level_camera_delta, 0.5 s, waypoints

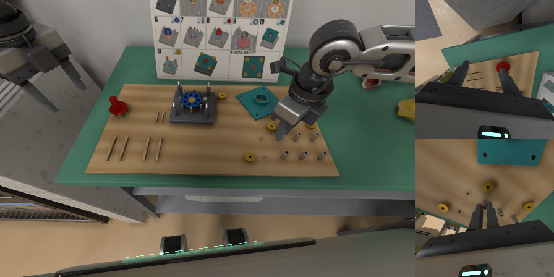R 186 346 253, 0 100 0, 75 0 66, 11. L -317 263 295, -1 100 0, 44 0 90, 67. Base. Head -6 56. Camera 390, 0 83 56, 100 0 0

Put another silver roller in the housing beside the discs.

R496470501500500500489 L500500500500500500499 B500500500
